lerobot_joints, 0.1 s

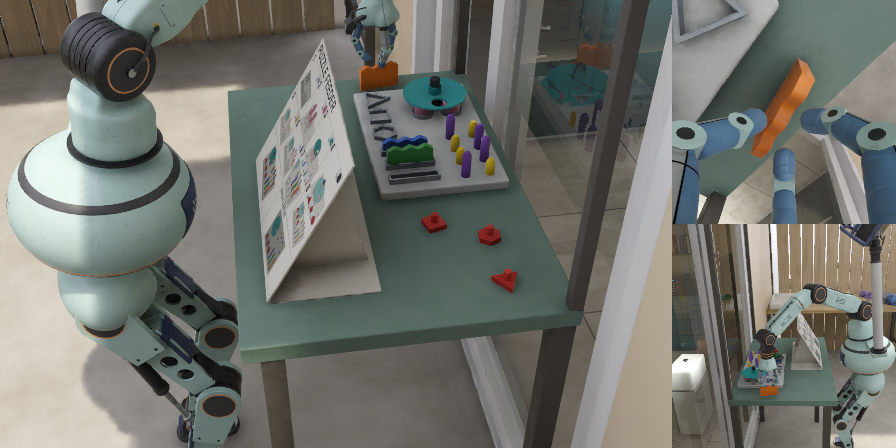R joints -38 54 64 -6 56 -60, 494 397 74, 0 0 -100, -18 98 0, 30, tips 0 -24 146, 20 11 146, -20 12 147. Torso joints 284. Base. Camera 219 -1295 978, 7 77 -63, 99 -12 -3
{"j1.pos": -37.8, "j2.pos": 54.2, "j3.pos": 63.8, "j4.pos": -5.7, "j5.pos": 56.5, "j6.pos": -59.8, "grip.pos": 21, "thumb_x.pos": 0.0, "thumb_y.pos": -23.5, "thumb_z.pos": 146.5, "index_x.pos": 19.9, "index_y.pos": 11.4, "index_z.pos": 146.4, "middle_x.pos": -20.1, "middle_y.pos": 11.8, "middle_z.pos": 146.6, "t1.pos": 284.5, "forward.pos": 0.0, "left.pos": 0.0, "turn_left.pos": 0.0}

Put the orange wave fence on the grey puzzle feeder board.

{"j1.pos": -37.7, "j2.pos": 55.5, "j3.pos": 63.9, "j4.pos": -5.8, "j5.pos": 54.9, "j6.pos": -59.7, "grip.pos": 20, "thumb_x.pos": 0.0, "thumb_y.pos": -21.0, "thumb_z.pos": 146.5, "index_x.pos": 18.0, "index_y.pos": 10.4, "index_z.pos": 146.5, "middle_x.pos": -18.3, "middle_y.pos": 10.4, "middle_z.pos": 146.6, "t1.pos": 284.4, "forward.pos": -0.1, "left.pos": 0.2, "turn_left.pos": 0.0}
